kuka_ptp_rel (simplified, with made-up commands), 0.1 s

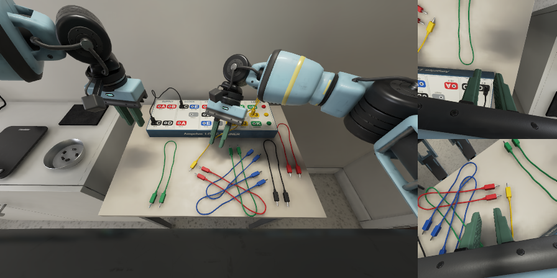R joints 116 18 -93 76 -53 90 -97, 461 -25 890, -58 27 -77, 43 90 -1, 22. L joints 149 42 -117 108 -70 78 -130, 485 209 959, -1 -1 -100, 16 99 -1, 22. Torso joints 372. Base. Head 0 54. Camera 200 0 1264, 59 0 -81, 0 -100 0

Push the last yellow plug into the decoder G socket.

R: PTP_REL {A1 -1.68, A2 -1.64, A3 -0.17, A4 -1.89, A5 0.33, A6 -1.89, A7 0.43}
L: PTP_REL {A1 -0.87, A2 3.41, A3 1.16, A4 0.59, A5 0.63, A6 4.06, A7 -1.49}
